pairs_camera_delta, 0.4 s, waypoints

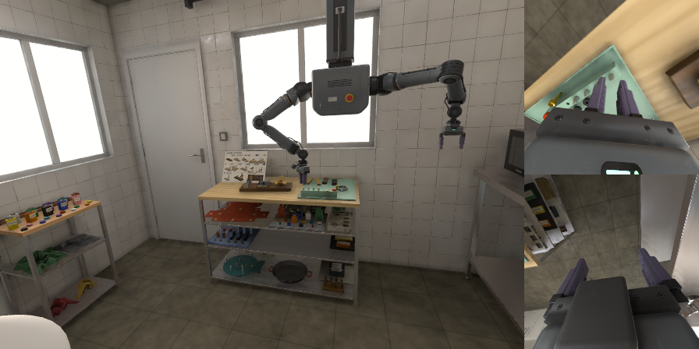R 1142 -167 1610, 7 97 25, 94 2 -33, 94. L 292 56 1893, 6 97 25, -45 -20 87, 23. Base. Camera 655, -7 -97 -25

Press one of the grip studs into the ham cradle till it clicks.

R: position x=+0 y=+0 z=+0 | L: position x=+1 y=+7 z=+3 rotation rx=+0.1 ry=+0.0 rz=-0.1 | base forward=+0 left=+0 turn_left=+0.0
